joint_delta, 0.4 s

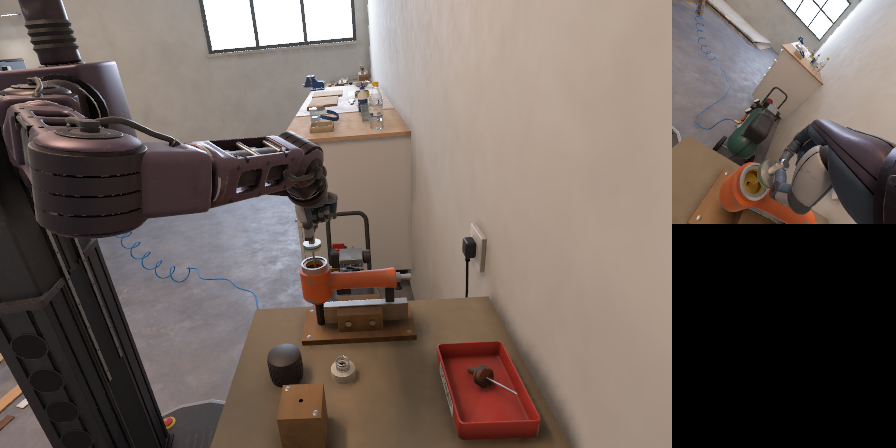R joints 83 64 -96 114 103 -44 -33, 432 -147 204, 0 5 -100, 30 95 5, 3, tips 14 26 91, 16 45 93, 6 38 52, -8 35 47, -18 35 43. Torso joints 721. Base. Camera 398 -809 524, 11 90 -41, 98 -15 -9

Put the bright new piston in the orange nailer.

R462490490485480533484497t503517490i505482485m500500500r499501499l500500500 B500500500
